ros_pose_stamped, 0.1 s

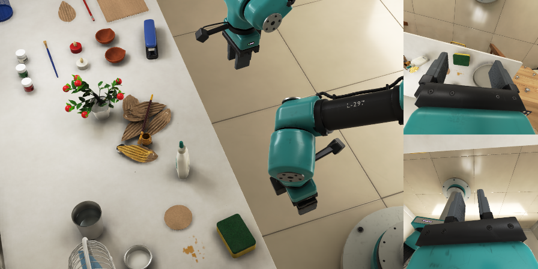R 662 -171 265, 6 5 -100, 38 -92 -3, 28. L 578 228 272, -19 -24 -95, -29 94 -18, 84. Camera 793 889 1331, -2 -61 -79, -100 6 -3
right_pose: {position: {x: 0.6618, y: -0.1712, z: 0.2655}, orientation: {x: -0.980, y: -0.195, z: -0.035, w: 0.021}}
right_gripper: {position: 0.0276}
left_pose: {position: {x: 0.5781, y: 0.2282, z: 0.2725}, orientation: {x: 0.137, y: -0.979, z: 0.105, w: 0.112}}
left_gripper: {position: 0.0840}

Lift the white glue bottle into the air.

right_pose: {position: {x: 0.6940, y: -0.1406, z: 0.2574}, orientation: {x: -0.962, y: -0.267, z: -0.052, w: 0.030}}
left_pose: {position: {x: 0.6035, y: 0.2096, z: 0.2539}, orientation: {x: 0.192, y: -0.958, z: 0.147, w: 0.155}}
